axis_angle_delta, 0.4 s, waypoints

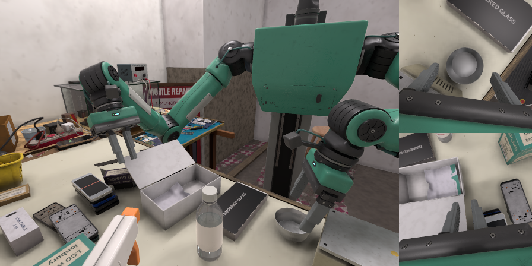R 591 -385 147, 18 42 -89, 92 -38 0, 22. L 522 27 68, 5 -29 -95, -99 -16 0, 96. Camera 934 -33 376, -86 -38 -35, -40 92 -2

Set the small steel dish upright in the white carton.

right position: 0.0 0.0 0.0; rotation: 0.39 -0.82 -0.42 0.2
left position: 0.1 -0.9 -3.9; rotation: 0.24 0.96 0.10 0.1
